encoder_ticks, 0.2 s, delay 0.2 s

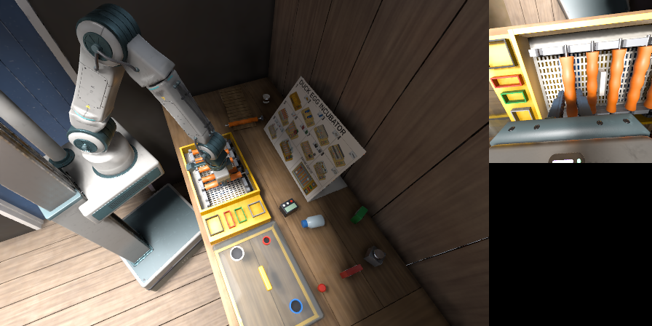R joints 49 28 -10 126 19 23 -49, 293 -345 95, 8 -4 -100, 43 90 0, 22. Torso joints 545. Base. Camera 24 -708 881, 40 38 -83, 69 -73 0
2604,2368,1935,3479,2259,2315,1490,22,545,0,0,2048

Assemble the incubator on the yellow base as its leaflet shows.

2612,2380,1944,3482,2265,2299,1483,13,545,0,0,2048
